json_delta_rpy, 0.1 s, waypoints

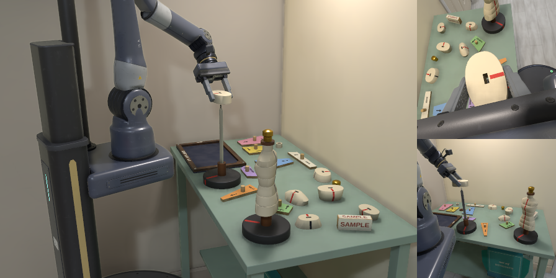R 329 -121 304, -8 -66 -75, -100 9 2, 57. Base. Camera -508 -1314 638, 52 79 -31, 83 -56 -2

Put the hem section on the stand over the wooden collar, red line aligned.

{"arm": {"position": {"x": 0.1, "y": -0.7, "z": -36.4}, "rotation": {"roll": -1.4, "pitch": -1.1, "yaw": 0.2}, "grip": 0.47}, "base": {"forward": 0.7, "left": 0.0, "turn_left": 0.0}}
